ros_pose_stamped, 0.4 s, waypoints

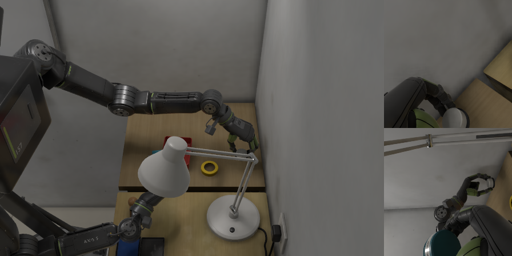R 445 98 230, -22 75 62, 83 48 -28, 50, tips 16 14 124, 24 80 125, 6 79 125, -10 43 56, -22 42 51. L 667 315 72, 6 -1 -100, -100 6 -6, 31, tips 15 -24 124, 24 -71 125, 6 -68 125, -10 -41 57, -21 -41 52. Base. Camera 709 -766 1281, -14 69 -71, 98 19 0
right_pose: {position: {x: 0.4446, y: 0.0985, z: 0.2296}, orientation: {x: -0.319, y: -0.294, z: -0.396, w: 0.809}}
right_gripper: {position: 0.0504}
right_thumb: {thumb_x: 0.0161, thumb_y: 0.0138, thumb_z: 0.1244}
right_index: {index_x: 0.0237, index_y: 0.0796, index_z: 0.1254}
right_middle: {middle_x: 0.0058, middle_y: 0.0788, middle_z: 0.1254}
right_ring: {ring_x: -0.0097, ring_y: 0.0430, ring_z: 0.0559}
right_little: {little_x: -0.0219, little_y: 0.0415, little_z: 0.0512}
left_pose: {position: {x: 0.6669, y: 0.3150, z: 0.0721}, orientation: {x: -0.683, y: 0.729, z: -0.025, w: 0.017}}
left_gripper: {position: 0.0308}
left_thumb: {thumb_x: 0.0146, thumb_y: -0.0236, thumb_z: 0.1244}
left_index: {index_x: 0.0243, index_y: -0.0706, index_z: 0.1254}
left_middle: {middle_x: 0.0061, middle_y: -0.0682, middle_z: 0.1247}
left_ring: {ring_x: -0.0096, ring_y: -0.0409, ring_z: 0.0573}
left_little: {little_x: -0.0214, little_y: -0.0405, little_z: 0.0517}
base: {forward: 0.0000, left: 0.0000, turn_left: 0.000}

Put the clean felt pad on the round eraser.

right_pose: {position: {x: 0.4441, y: 0.0987, z: 0.2299}, orientation: {x: -0.319, y: -0.294, z: -0.396, w: 0.809}}
right_gripper: {position: 0.0357}
right_thumb: {thumb_x: 0.0171, thumb_y: 0.0397, thumb_z: 0.1194}
right_index: {index_x: 0.0219, index_y: 0.0656, index_z: 0.1234}
right_middle: {middle_x: 0.0070, middle_y: 0.0686, middle_z: 0.1232}
right_ring: {ring_x: -0.0098, ring_y: 0.0432, ring_z: 0.0557}
right_little: {little_x: -0.0213, little_y: 0.0408, little_z: 0.0515}
left_pose: {position: {x: 0.5938, y: 0.2888, z: 0.1349}, orientation: {x: -0.535, y: 0.830, z: -0.149, w: 0.041}}
left_gripper: {position: 0.0155}
left_thumb: {thumb_x: 0.0167, thumb_y: -0.0417, thumb_z: 0.1194}
left_index: {index_x: 0.0223, index_y: -0.0607, index_z: 0.1234}
left_middle: {middle_x: 0.0061, middle_y: -0.0622, middle_z: 0.1227}
left_ring: {ring_x: -0.0105, ring_y: -0.0416, ring_z: 0.0568}
left_little: {little_x: -0.0213, little_y: -0.0411, little_z: 0.0514}
base: {forward: -0.0001, left: 0.0000, turn_left: 0.000}
